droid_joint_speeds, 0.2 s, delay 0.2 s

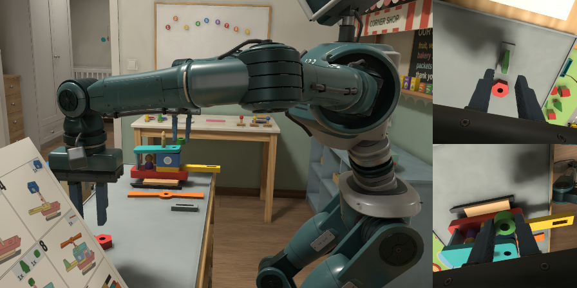R joints 95 33 -95 98 -80 78 147, 466 -81 131, -1 20 -98, -99 -10 -1, 27. L joints 104 59 -113 75 -80 81 -72, 513 434 103, -1 -1 -100, 100 8 -1, 30. Torso joints 327. Base. Camera 228 1005 391, 11 -96 -24, -99 -13 3

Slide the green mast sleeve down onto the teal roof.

[0.16, -0.44, 0.13, -0.32, 0.15, 0.17, 0.15, 1.00, 0.00, 0.00, 0.00, 0.00, 0.00, 0.00, 0.00, 0.73, 0.000, 0.000, 0.000, 0.00]
